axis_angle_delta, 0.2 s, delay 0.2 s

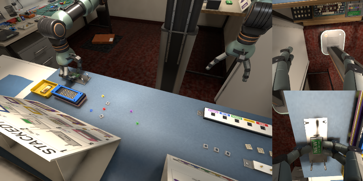R 392 -413 22, 0 0 -100, 100 -2 0, 24, tips 0 -23 130, 12 18 131, -12 18 131. L 173 263 62, -1 -1 -100, -13 -99 1, 126, tips 0 75 145, 12 -74 147, -12 -74 147. Base. Camera 749 74 471, -61 -27 -75, -37 93 -3

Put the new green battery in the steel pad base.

right position: 0.1 0.1 -0.9; rotation: -0.23 -0.88 0.42 0.1; gripper: 0.9; thumb: 0.0 0.5 -0.2; index: 0.0 -0.4 -0.2; middle: 0.0 -0.3 -0.1
left position: 0.0 0.0 0.0
base: 0.0 0.0 0.0
